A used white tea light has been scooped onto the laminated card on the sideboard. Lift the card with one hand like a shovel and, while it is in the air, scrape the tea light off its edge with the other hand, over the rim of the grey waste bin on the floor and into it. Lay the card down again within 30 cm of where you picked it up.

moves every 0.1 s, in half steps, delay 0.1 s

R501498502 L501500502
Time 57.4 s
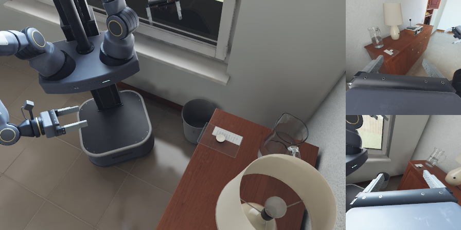C558 R413702377586524545551462423110e329636397 L487681477518529406402509484110e415617521

R501500502
R499506503e500506500 L499506503e500506500
R498514501e500514500 L499512503e498514501
R498520501e500522500 L500520500e498522501
R501524502e500528500 L500526500e499528498
R501530502e501534502 L499532503e499534498
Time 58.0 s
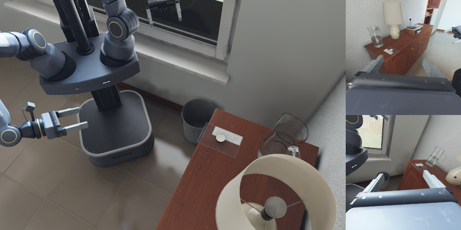C558 R413705377586524545551462423110e329638397 L487684477518529406402509484110e415620521

R501536502e500538500 L499538503e500540500
R498544501e499544498 L501544502e503542501
R499552503e501548496 L501552502e508544504
R500552500e501548496 L501552502e506544504
R501544502e501544497 L498546501e503542501
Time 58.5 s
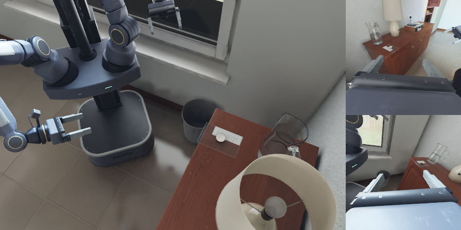C558 R413718377586524545551462423110e330651397 L487697477518529406402509484110e416632522

R501540502e500542500 L498540501e499540498
R499540503e500542500 L499540503e499542498
R500540500e500542500 L501540502e500542500
R500540500e500542500 L501540502e500542500
R501544502e500544500 L501544502e500544500
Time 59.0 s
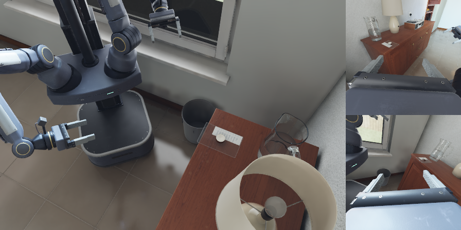C558 R413727377586524545551462423110e329660396 L487707477518529406402509484110e416641521

R499544503e500544500 L501544502e500544500
R499542503e501544502 L498542501e500544500
R500538500e501540502 L498540501e497542499
R500542500e500542500 L499542503e500542500
R501542502e500542500 L501542502e502542499
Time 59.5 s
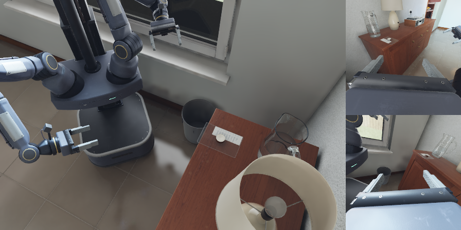C558 R413740376586524545551462423110e330674396 L487719477518529406402509484110e416654521

R499540503e498542501 L500540500e500542500
R499540503e498542501 L500540500e500542500
R500538500e500540500 L499540503e500540500
R500540500e502540499 L501540502e500540500
R500538500e500540500 L501540502e500542500
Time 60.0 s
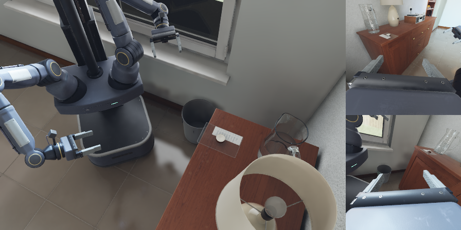C558 R413750377586524545551462423110e329683396 L487729477518529406402509484110e416663521

R499540503e501542502 L501540502e497544499
R501544502e500544500 L499544503e500544500
R501544502e500544500 L498544501e500544500
R500540500e500542500 L500540500e500542500
R498540501e500542500 L501540502e500542500
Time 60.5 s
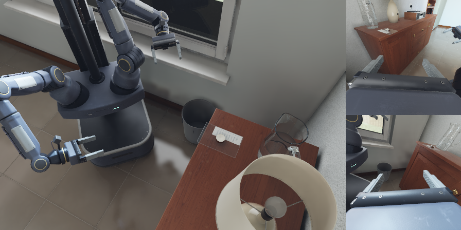C558 R413761377586524545551462423110e330694396 L487740477518529406402509484110e416674522

R499542503e500542500 L501542502e500542500
R501544502e500544500 L498544501e502542499
R500540500e500542500 L498542501e499542498
R500540500e500542500 L501542502e500542500
R499540503e500542500 L501540502e500542500
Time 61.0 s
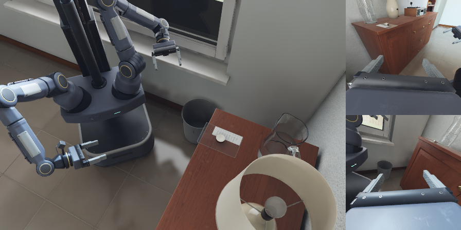C558 R413772377586524545551462423110e330705396 L487751477518529406402509484110e416685521

R501542502e500542500 L501542502e500544500
R500540500e501542502 L500540500e497544499
R500540500e500542500 L500542500e497544499
R499544503e500544500 L499544503e500544500
R499544503e500544500 L499544503e500544500
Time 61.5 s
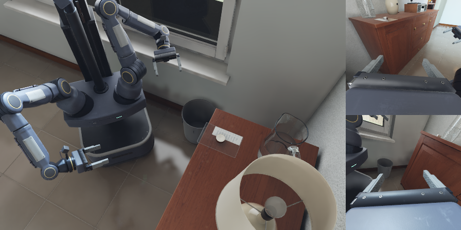C558 R413783377586524545551462423110e330716397 L487762477518529406402509484110e416697521

R500542500e500544500 L500542500e500544500
R500542500e500544500 L500544500e500544500
R500542500e500544500 L500544500e500544500
R501538502e499542503 L499538503e497544499
R501532502e499538504 L499532503e492544496
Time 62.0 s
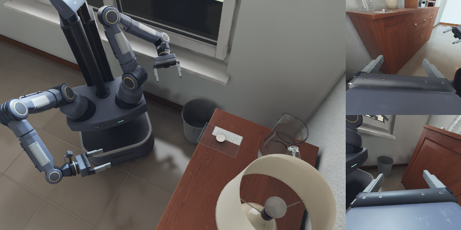C558 R413795377586524545551462423110e330728396 L487774477518529406402509484110e416708521

R499526503e499532504 L501526502e492540496
R498520501e499524503 L500520500e495528497
R500512500e500514500 L500512500e500514500
R500506500 Le503506501
L501504502
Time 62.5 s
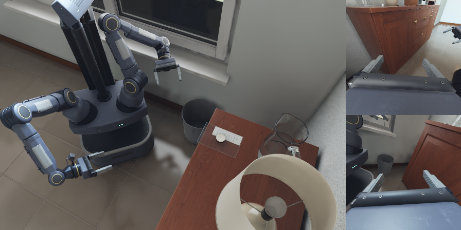C558 R413801377586524545551462423110e329735397 L487780477518529406402509484110e415717521

hold
hold
hold
R507496502502500499460 L504498494498498501460
R514492504508500499460 L512496486497494503460
R530482507515502501460 L527490472495488504460
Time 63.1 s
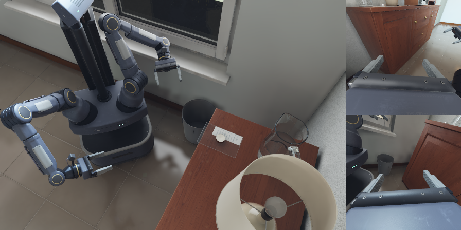C558 R414801377586523545551462423110e330735397 L487781477519529406402509483110e415717521

R543474509521502501500 L539484460494482506500
R558466510530504501500 L551478445490474509460
R562464509534504501460 L558472434487470513500
R568460507536504501469 L560468428486468515500
R568458507536506501500 L558466428485468518500
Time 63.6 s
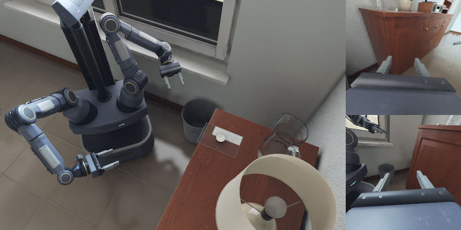C558 R426795379587514547549480415067e335736395 L498776465533524409406501466058e416715518

R565458506537506503500 L555462429483470520500
R564460504537506505500 L551462431483470520500
R564462504537506505500 L547460432484470522500
R562462503535506503500 L542462436485472524500
R562460503535508505500 L540460436485474526500
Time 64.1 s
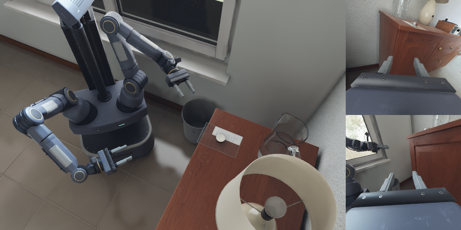C558 R445783380589500545545514412050e344738393 L513766444554521419422476442058e420714518

R562462503535508505500 L538462437485476526500
R560460503535508505500 L534462438486476528500
R559464501535510505500 L532464439488476527500
R559464501536510507500 L529464442489476529500
R558464502534510508500 L528466444489478529500
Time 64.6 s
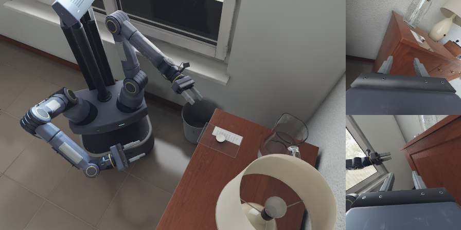C558 R461774380592491537537544418050e351738394 L523757428565527429445452431058e430711515

R556464503533510506500 L527466447489480529500
R556466505533510506500 L527468447489480531500
R556468505534512508500 L525470450489480531500
R556468505534512508500 L524472450491480530500
R555468507536512507500 L524472452494480532500
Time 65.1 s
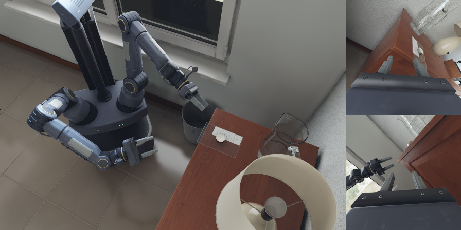C558 R475766380596488527528567432050e357737396 L529750415568539437471436429058e443710512

R556470509534512508500 L522476453494480533500
R556470509534514508500 L520476453494482533500
R554470512534514508500e530488522 L523478455494482532500
R553472514534514508500 L523480455495482531500
R554472516532516506500 L522482457496480533500
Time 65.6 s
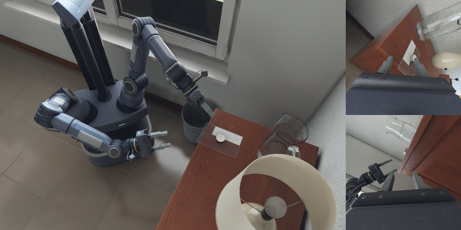C558 R490759382599489512516587454050e364735399 L536744402564555446504428431058e461710502

R554474518532516506500 L520482458496482533500
R553474520532516506500 L520482460498482532500
R551474521532516506500 L521486462498482532500
R550478524532516506500 L521486462500482532500
R547480527530516507500 L522488463500484532500
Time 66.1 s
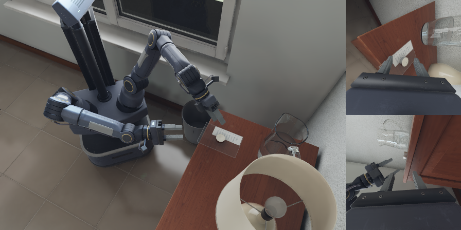C558 R504752387600494495505598480050e372733405 L542740391553572455537433436058e479717486

R539484523525514505500 L518490467501486529500
R527484518518510503500 L513492477501488521500
R516490511509508501500 L508494485500492513500
R504492507504504501500
R499496504
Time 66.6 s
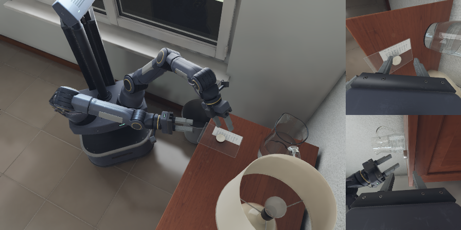C558 R514749392599500484500600499050e381729416 L546739383539583461558445441058e488726466

hold
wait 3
L496496501
hold
L497496503
hold
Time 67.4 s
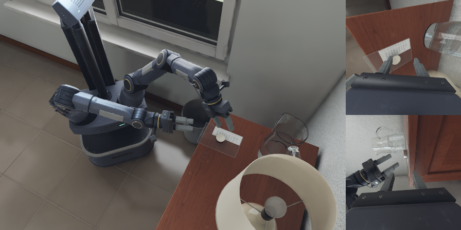C558 R514749392599500484500600500050e382729417 L546738383539583461559445441058e488726465

hold
hold
R503502497 L498506501
R510506492 L498516501
R518510490 L498530501
R524512490 L498540501
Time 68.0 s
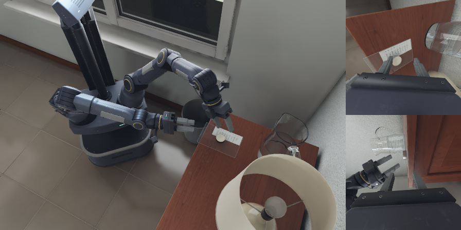C558 R516750391599500484500600500050e384731416 L546742383539583461559445441058e488726468

R525514487 L498538501
R523512488 L498532501
R520510489 L493522504
R515508493 L486514509
R507504496 L473514513
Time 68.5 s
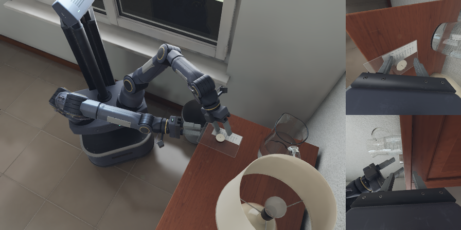C558 R522753388599500484500600500050e388737413 L545748383540583460558444441058e488724472

R501500497 L463514516
L467516515
L476516510
L487514504
L492514502503500503500
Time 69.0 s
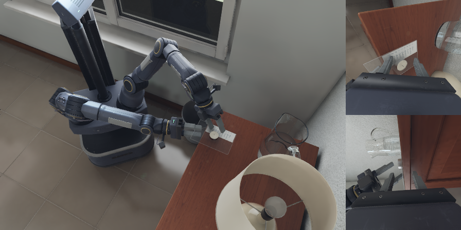C558 R523754388599500484500600500050e390739412 L539748387540583460558444442057e484720479

hold
hold
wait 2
R499496503
R499496504
hold
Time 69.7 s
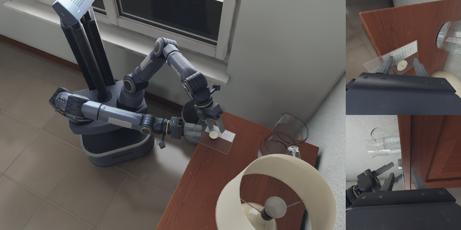C558 R523754388599500484500600500050e390738412 L539748387540583461559444442057e484721479

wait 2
R498498501500500500460
R498498501500500500460
R498498501500500500460
hold
R498498501500500500460
R498498501500500500467
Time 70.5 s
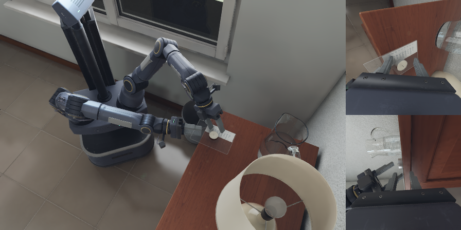C558 R523754388599500484500600500026e390738412 L539748387540583460559444442057e484721479

hold
hold
hold
hold
L496508501
L496498501
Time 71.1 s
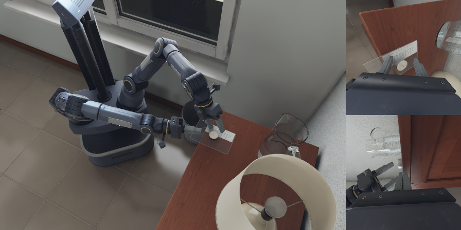C558 R523754388599501484499600500000e390738412 L539748387540583461559444442057e484721479

R498494501499500498500 L496476501
R496492501 L496448499
R493484504497500497500 L496428501
R489468506496500493500 L496422501
R487462506495500491500 L498432501
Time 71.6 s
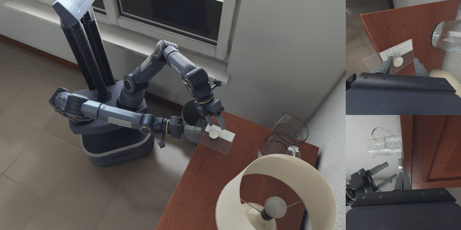C558 R523752388599499484501600499000e389738413 L539740387539584461559445441058e485722474

R489464506498500492500 L498452501
R494478506498500494500 L498476501
L498490501
hold
L498498501
